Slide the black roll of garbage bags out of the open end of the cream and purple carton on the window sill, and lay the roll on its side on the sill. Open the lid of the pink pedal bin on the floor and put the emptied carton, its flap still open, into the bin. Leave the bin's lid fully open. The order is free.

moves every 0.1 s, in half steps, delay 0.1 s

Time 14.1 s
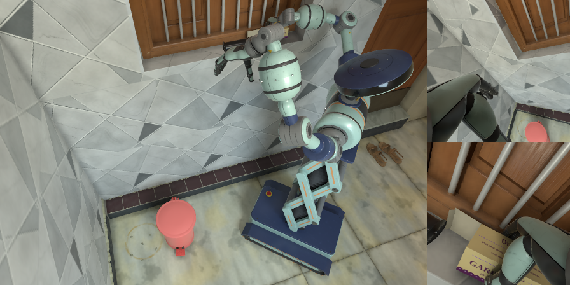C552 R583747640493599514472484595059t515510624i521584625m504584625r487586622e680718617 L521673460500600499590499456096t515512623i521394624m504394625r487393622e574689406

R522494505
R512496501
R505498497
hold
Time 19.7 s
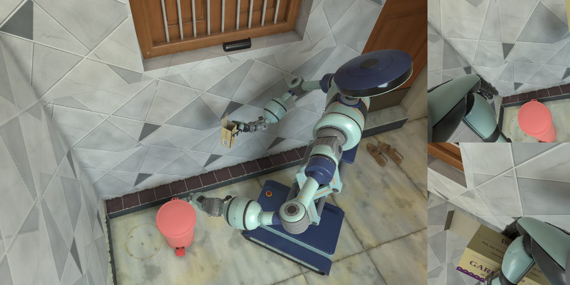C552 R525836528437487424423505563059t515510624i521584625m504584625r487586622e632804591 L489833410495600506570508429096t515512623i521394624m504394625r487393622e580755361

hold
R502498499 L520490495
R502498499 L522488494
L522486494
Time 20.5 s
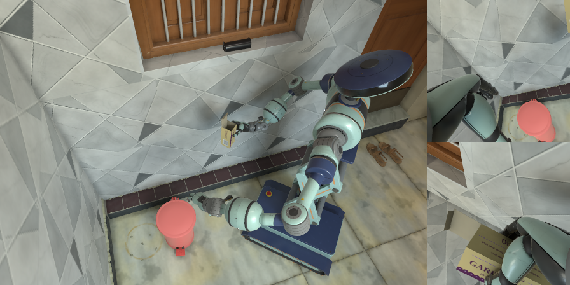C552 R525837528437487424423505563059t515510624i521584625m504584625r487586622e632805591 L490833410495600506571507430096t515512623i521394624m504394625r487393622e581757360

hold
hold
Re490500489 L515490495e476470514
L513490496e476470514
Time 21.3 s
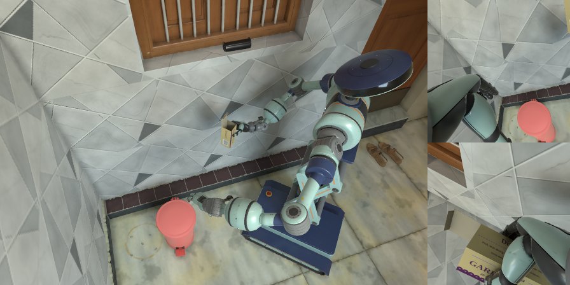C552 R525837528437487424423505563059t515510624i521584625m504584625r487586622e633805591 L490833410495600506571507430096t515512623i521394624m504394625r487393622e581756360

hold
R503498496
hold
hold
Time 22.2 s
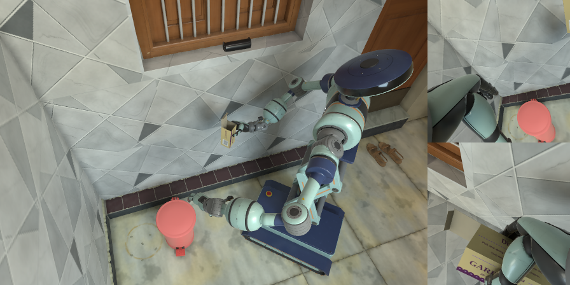C552 R525837528437487424423505563059t515510624i521584625m504584625r487586622e633805591 L490833410495600506570507429096t515512623i521394624m504394625r487393622e582756360

L506496490
L507496488500498500500
L508498485500498500500
L510498484500498500500
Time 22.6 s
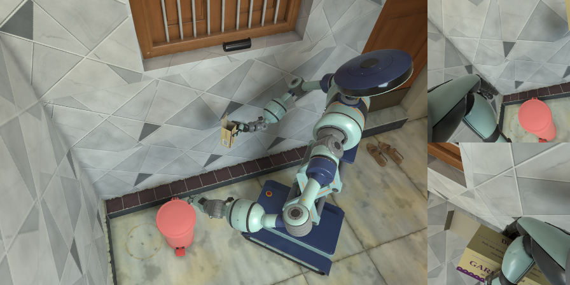C552 R525837528437487424423505563059t515510624i521584625m504584625r487586622e633805591 L491833407495600505572507431096t515512623i521394624m504394625r487393622e583757360

L510500484500496500500
L509500482
L509502482500496500500
L510504484e482492509
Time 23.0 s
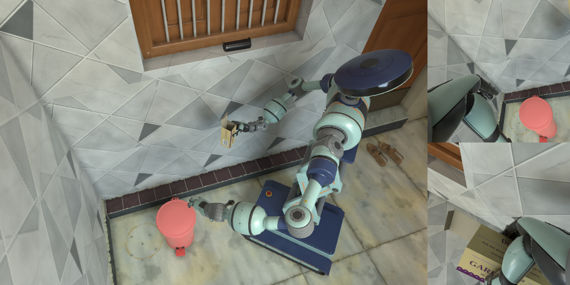C552 R525837528437487424423505563059t515510624i521584625m504584625r487586622e633805591 L491834404495600505573507432096t515512623i521394624m504394625r487393622e585758359

Re485494492 L513506485500498500500e482500509
L513510485500498500500e483504510
L511508486501496502500e485504510
L517516485500496500500e482498509
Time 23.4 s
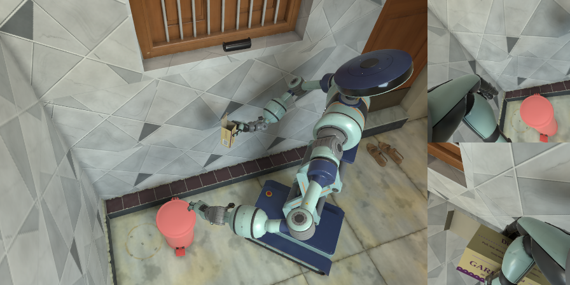C552 R525837528437487424423505563059t515510624i521584625m504584625r487586622e632804591 L491837400494600504575507434096t515512623i521394624m504394625r487393622e587762358

L520512490502498499500e484492508
L521514497e482502509
L520510499501500497500e476484509
L457440503493504523500e453444518
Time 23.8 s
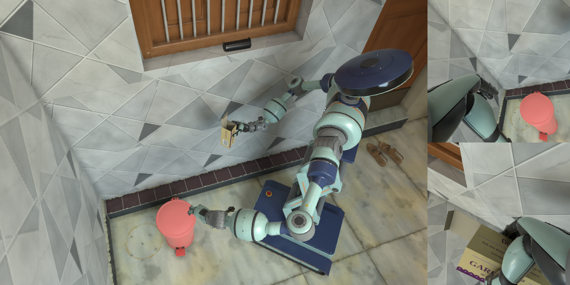C552 R525837528437487424423505563059t515510624i521584625m504584625r487586622e632804591 L492841398495600505576507436096t515512623i521394624m504394625r487393622e588766358

L442400521503502530500e456432519
Re491502491 L528508511511494495500e482484509
L598612486502496472500e504534503
L580596491e500558504
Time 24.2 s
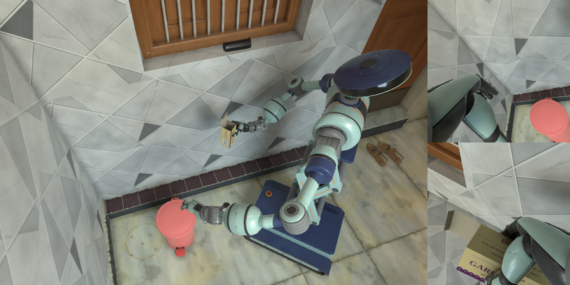C552 R525837529437487424423505563059t515510624i521584625m504584625r487586622e632805591 L486838401490599506577512437096t515512623i521394624m504394625r487393622e581756361

L531540509502504495500e495562509
R504500498 L505516515502504499500e491558513
L501512520500504500500e485552516
L501512520500504500500e486550518
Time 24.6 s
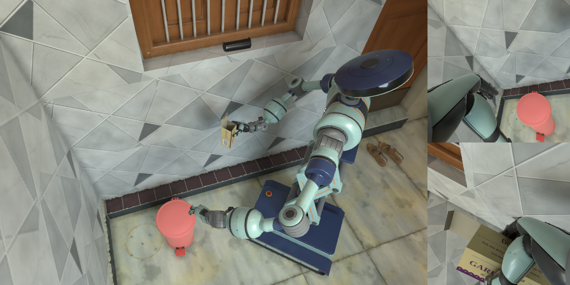C552 R525836528437487424423505563059t515510624i521584625m504584625r487586622e632804591 L492849403496600505576507435096t515512623i521394624m504394625r487393622e581761361

L500510518503504501500e484546519
L500506513501504502500e476536520
L501508515500504500500e479536521
L498504514500504500500e479532521
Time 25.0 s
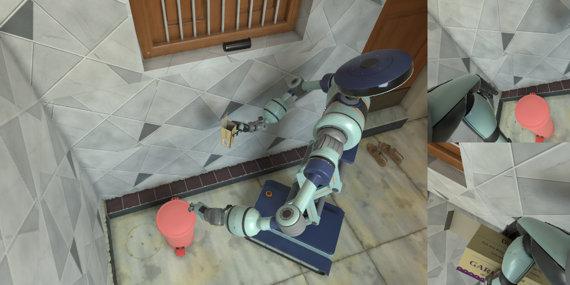C552 R525837528437487424423505563059t515510624i521584625m504584625r487586622e632804591 L491852407496600506574507433096t515512623i521394624m504394625r487393622e579765363

L497502512498504501500e481530520
L497502512499504503500e476526520
L500502509
L500498504501502502500
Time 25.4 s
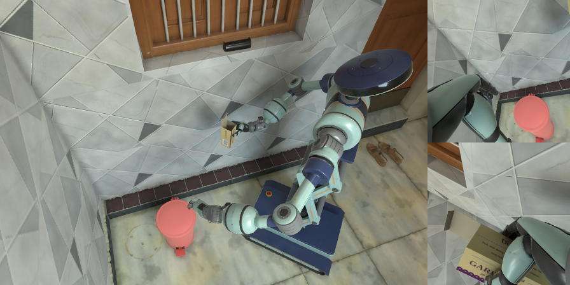C552 R525837528437487424423505563059t515510624i521584625m504584625r487586622e632804591 L489853410495600505572507431096t515512623i521394624m504394625r487393622e577766364

L503500505500502500500
L502500504500502500500
hold
hold
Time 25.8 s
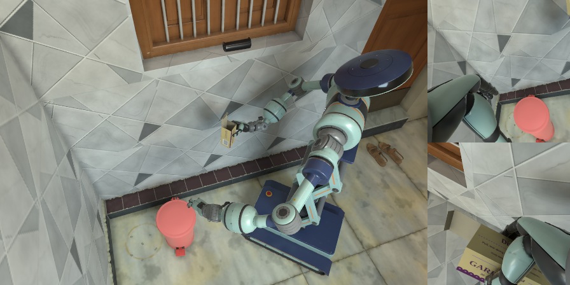C552 R525837528437487424423505563059t515510624i521584625m504584625r487586622e632805591 L489853412496600505571507430096t515512623i521394624m504394625r487393622e576767365

L504500498
hold
hold
L501500497
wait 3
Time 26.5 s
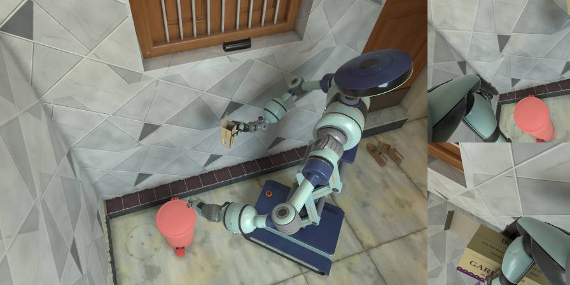C552 R525837528437487424423505563059t515510624i521584625m504584625r487586622e632805591 L488853412496600505571507430096t515512623i521394624m504394625r487393622e576768365

R504498498 L504500498
R504504498 L504506498
R504510498e486508489 L504512498e484530517
R504516498e487518491 L503518496e485536514
R502524499e488528493 L503524496e486546513
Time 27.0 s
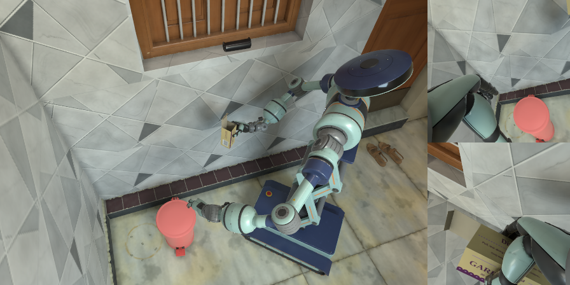C552 R525838528437487424423505563059t515510624i521584625m504584625r487586622e632805591 L488855412496600505571507430096t515512623i521394624m504394625r487393622e576769366

R502528499e488534493 L504530498e486552513
R504532498e489538492 L504534498e486558513
R504538498e489540490 L504540498e487562515
R504546498e487544486 L504548498e485566516
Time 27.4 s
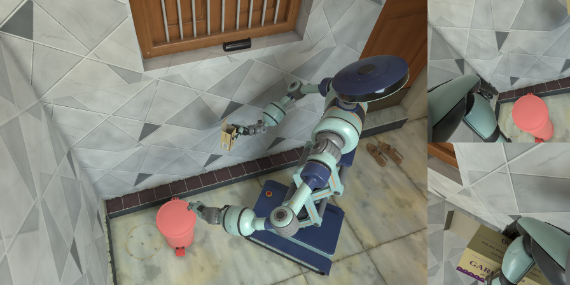C552 R525845528437487424423505563059t515510624i521584625m504584625r487586622e632813591 L488862412495600505571507430096t515512623i521394624m504394625r487393622e575776366

R503548496e489546485 L504550498e486568518
R503542496e490544489 L503542496e487564515
R502538499e489540492 L503538496e487560515
R504536498e489540492 L504538498e487560515
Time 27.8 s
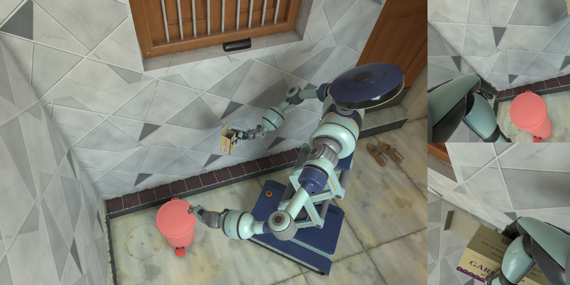C552 R525856528437487424423505563059t515510624i521584625m504584625r487586622e632822590 L488873412496600505571507430096t515512623i521394624m504394625r487393622e575786366

R504536498e489540492 L504538498e487560515
R504538498e489540492 L504538498e487560515
R502540499e489542492 L504540498e487560515
R502540499e491544491 L504542498e487562515
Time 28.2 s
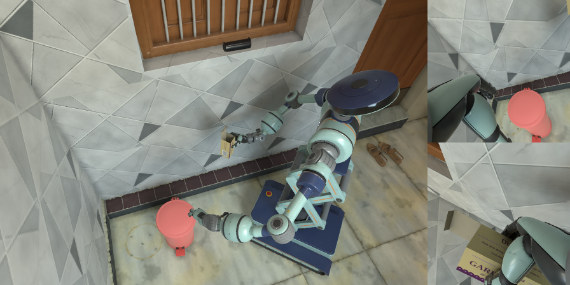C552 R525865528437487424423505563059t515510624i521584625m504584625r487586622e632831590 L488882412496600505571507430096t515512623i521394624m504394625r487393622e575795366

R504536498e491542491 L503538496e489560514
R504534498e489538492 L504536498e489556514
R504534498e489538492 L504536498e486556513
R504538498e489540492 L502540499e487560515
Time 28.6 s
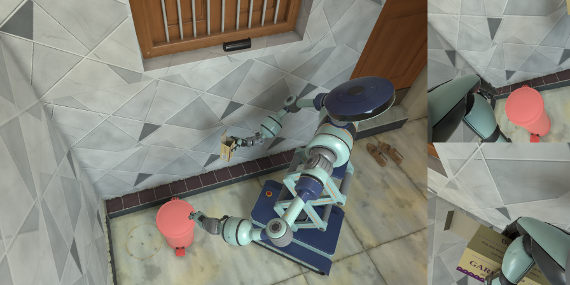C552 R525874528437487424423505563059t515510624i521584625m504584625r487586622e632840590 L488891412496600505571507430096t515512623i521394624m504394625r487393622e575804366

R502538499e489540492 L501540497e489560514
R502536499e491540491 L504538498e488558512
R503536496e491540491 L504536498e488556512
R504538498e491542491 L504538498e488558512
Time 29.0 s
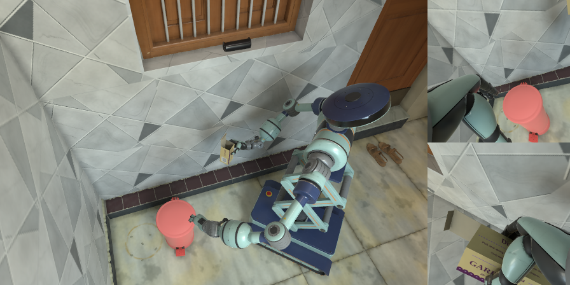C552 R525883528437487424423505563059t515510624i521584625m504584625r487586622e632849590 L488900412496600505571507430096t515512623i521394624m504394625r487393622e575813366

R502538499e491542491 L504540498e488560512
R502538499e492540493 L504538498e488558512
R504540498e491542491 L502540499e488558512
R504538498e491542491 L501540497e488558512
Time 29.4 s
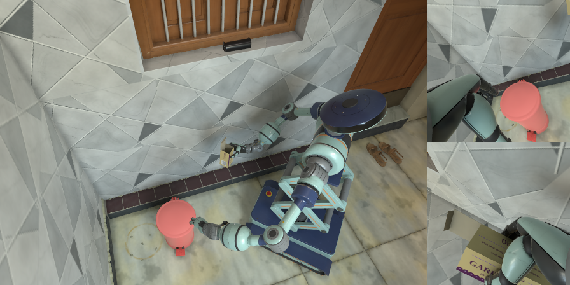C552 R525892528437487424423505563059t515510624i521584625m504584625r487586622e632858590 L488908412496600505571507430096t515512623i521394624m504394625r487393622e575822366

R502538499e491542491 L504540498e489560514
R502536499e491540491 L504538498e490558511
R504536498e492540493 L504538498e488556512
R504538498e492540493 L502538499e488556512
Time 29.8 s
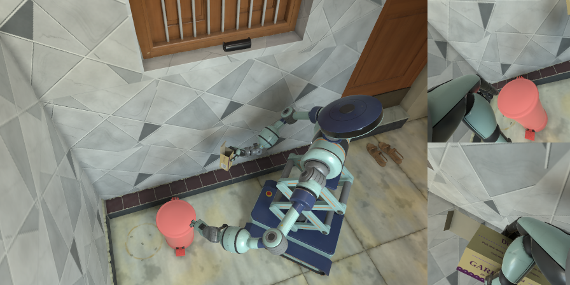C552 R525901528437487424423505563059t515510624i521584625m504584625r487586622e632867590 L488918412496600505571507430096t515512623i521394624m504394625r487393622e575831366

R502540499e491542491 L502540499e488558512
R502538499e491542491 L504542498e488558512
R502538499e492542493 L504540498e490558511
R504540498e492544493 L502540499e490560511
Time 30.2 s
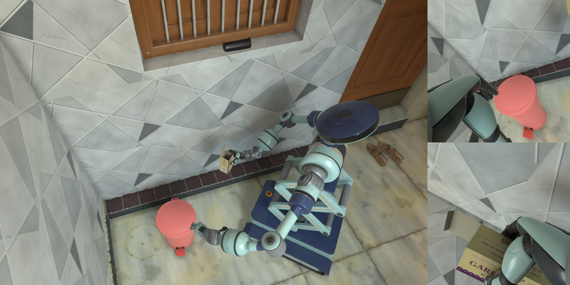C552 R525910528437487424423505563059t515510624i521584625m504584625r487586622e632876590 L488927412496600505571507430096t515512623i521394624m504394625r487393622e575840367

R504542498e491544491 L502542499e490560511
R502538499e492542493 L501540497e490556511
R502538499e492542493 L503540496e490556511
R502540499e494544492 L504540498e490558511
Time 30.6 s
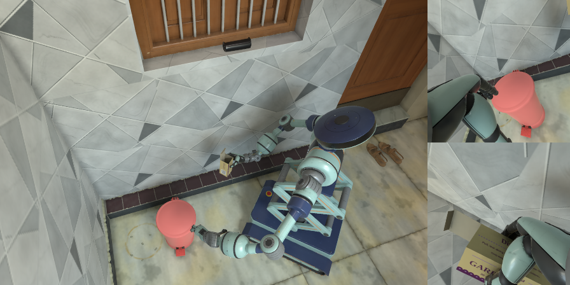C552 R525920528437487424423505563059t515510624i521584625m504584625r487586622e631886590 L488936412496600505571507430096t515512623i521394624m504394625r487393622e575850367

R502538499e494544492 L504540498e490558511
R504538498e492542493 L502542499e490558511
R504538498e492542493 L502540499e490558511
R502534499e493540495 L502534499e491554509
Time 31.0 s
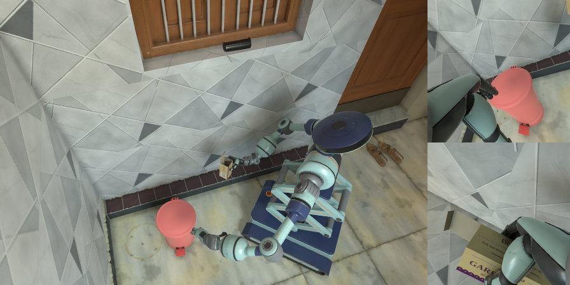C552 R525929528437487424423505563059t515510624i521584625m504584625r487586622e631895590 L488945412495600505571507430096t515512623i521394624m504394625r487393622e575859367

R502528499e495538498 L502528499e493548508
R502520499e494530496 L502522499e493542508
R502514499e493520495 L504514498e491532509
R502506499e494510492 L503508496
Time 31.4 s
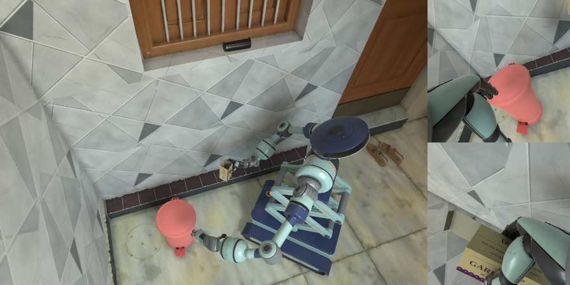C552 R525936528437487424423505563059t515510624i521584625m504584625r487586622e632903591 L488952412495600505571507430096t515512623i521394624m504394625r487393622e575867366

hold
hold
hold
hold
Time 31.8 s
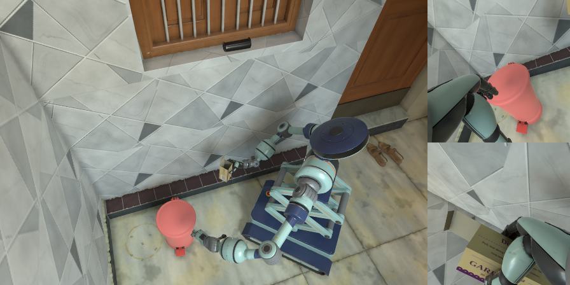C552 R525937528437487424423505563059t515510624i521584625m504584625r487586622e632904591 L488953412495600505571507430096t515512623i521394624m504394625r487393622e575868366

hold
R502504499e492508493 L502506499e492522511
R502518499e492522493 L502520499e492536511
R502534499e494538492 L504536498e492550511
R501546497e493546490 L504546498e490560511
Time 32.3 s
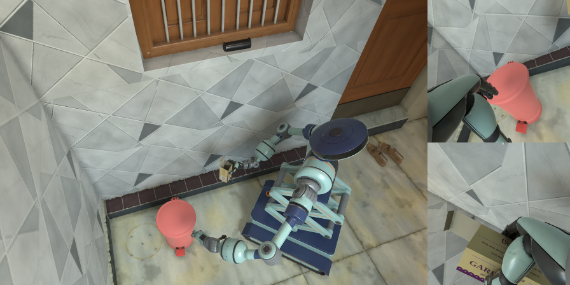C552 R525940528437487424423505563059t515510624i521584625m504584625r487586622e631906591 L488956412495600505571507430096t515512623i521394624m504394625r487393622e575870366

R501550497e492548488 L502550499e490562511
R502546499e493546490 L502548499e490562511
R503540501e495544494 L502540499e492556511
R502536499e495542494 L502538499e492554511
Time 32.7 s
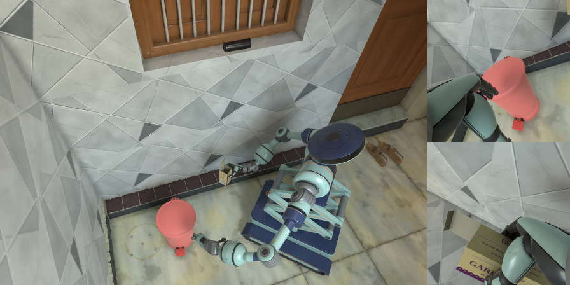C552 R525951528437487424423505563059t515510624i521584625m504584625r487586622e631916590 L489968412496600505571507430096t515512623i521394624m504394625r487393622e575880367

R502534499e495540494 L500534500e491552509
R502524499e495536498 L502526499e495546507
R502508499
hold
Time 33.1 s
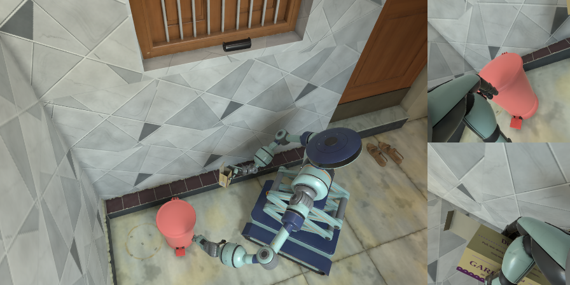C552 R525958528437487424423505563059t515510624i521584625m504584625r487586622e631924590 L489974412496600505571507430096t515512623i521394624m504394625r487393622e575889367

R502496499
hold
hold
hold
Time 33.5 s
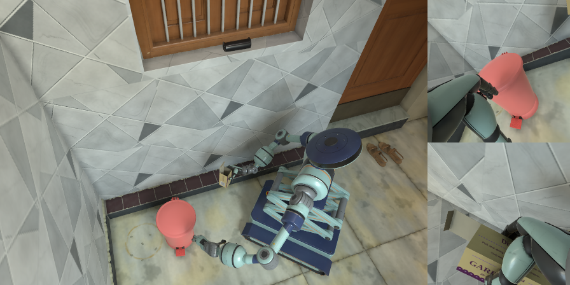C552 R525957528437487424423505563059t515510624i521584625m504584625r487586622e631925590 L488974412495600505571507430096t515512623i521394624m504394625r487393622e575889366

Lt517491502i501493497m500497500r500499500
Lt548461497i502480490m500484497r499492497
Lt558431479i504471482m500468489r498479491
Lt535414459i505470476m500468486r497475487
Lt493422455m500473482r496475482
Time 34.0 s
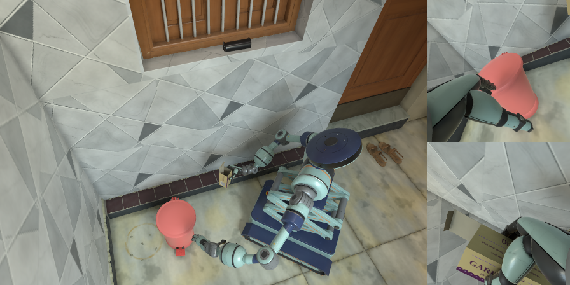C552 R525957528437487424423505563059t515510624i521584625m504584625r487586622e631925590 L488974412495600505571507430085t564475619i523375615m504375622r486383618e575889366

Lt478452471m500486489
Lt483479487m501492492r498490490
Lt492493495
L502502499t496498499
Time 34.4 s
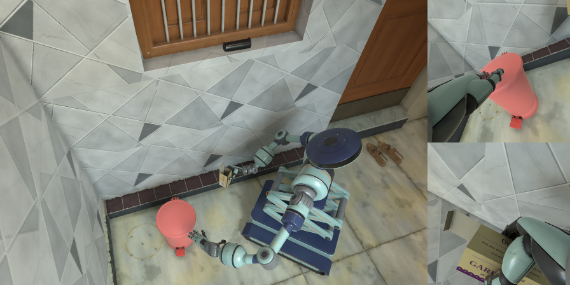C552 R525957528437487424423505563059t515510624i521584625m504584625r487586622e631925590 L488974412495600505571507430031t559398575i527357597m504348604r483357600e575889366

L500518500m500499499
L497540499
L494570501
L492592502
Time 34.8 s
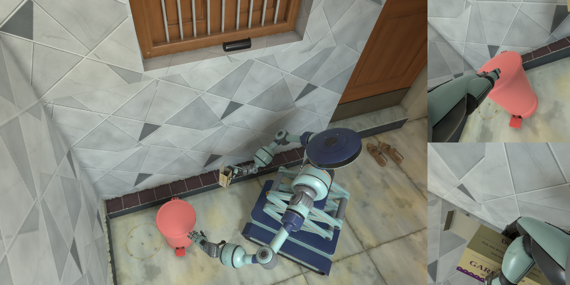C552 R525957528437487424423505563059t515510624i521584625m504584625r487586622e631925590 L488978412495600505571507430030t555396574i527357597m505346602r482355598e574892368

L492602502499500503500
L490598503
L487576511
L486552518
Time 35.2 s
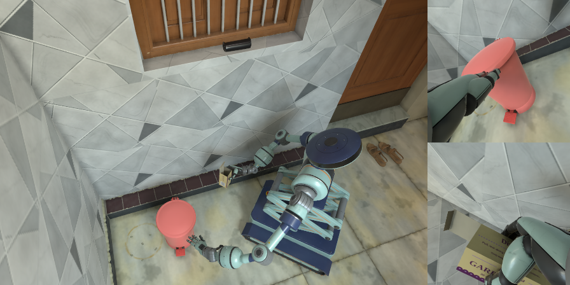C552 R525957528437487424423505563059t515510624i521584625m504584625r487586622e631925590 L485999413495600505571507430030t555396574i527357597m505346602r482355598e571910378

L483524524
L481506529
L483494526
L490486520e475498523
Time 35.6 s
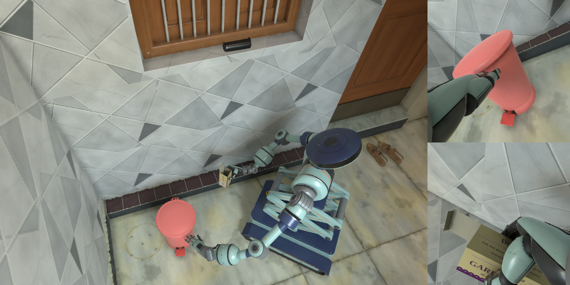C552 R525957528437487424423505563059t515510624i521584625m504584625r487586622e631925590 L481999418495600505571507430030t555396574i527357597m505346602r482355598e568917388

L494476512
L498466505m500499499
L498458505m500499498
L497450508
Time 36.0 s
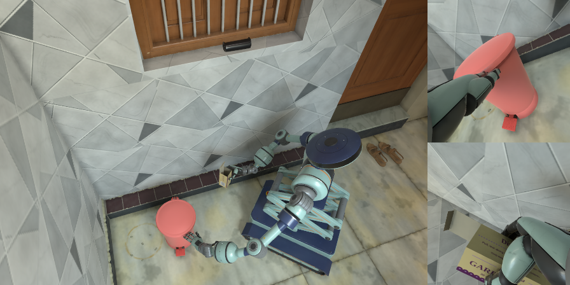C552 R525957528437487424423505563059t515510624i521584625m504584625r487586622e631925591 L479999420495600505571507430029t555396574i527357597m504348604r482355598e566914386

L494440516m500498497
L492434524
L484428532m501497497
L482424535m501498498
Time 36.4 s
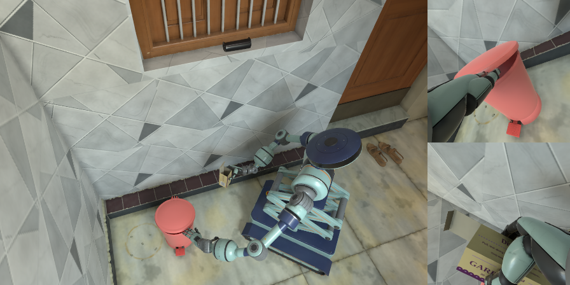C552 R525957528437487424423505563059t515510624i521584625m504584625r487586622e631925591 L478991424494600505571507430029t555396574i527357597m504348603r482355598e565906382

L481420538m500498498
L479418539
L478418542e471474523
L480418547m500501500
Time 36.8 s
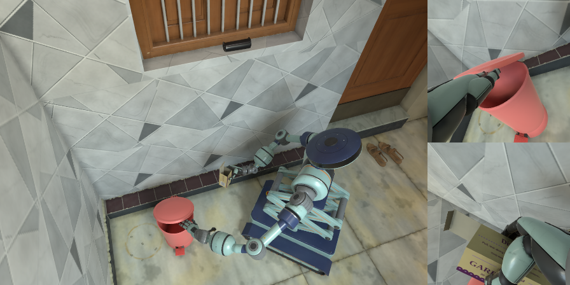C552 R525957528437487424423505563059t515510624i521584625m504584625r487586622e631925591 L473974432494600505571507430030t555396574i527357597m504346601r482355598e562898381

L483422552i500499499m500501501
L484430559
L484436563
L487440570
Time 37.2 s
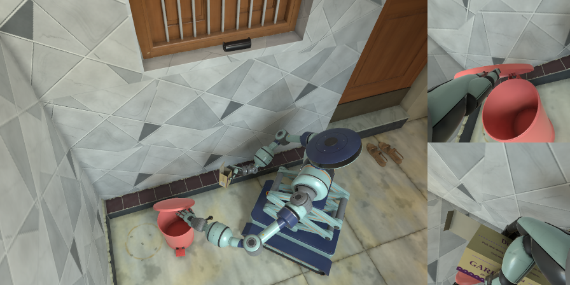C552 R525957528437487424423505563059t515510624i521584625m504584625r487586622e631925591 L468958444495600505571507430030t555396574i527356597m504346601r482355598e557893385

L492446575
L494454580
L495464582
L494470585
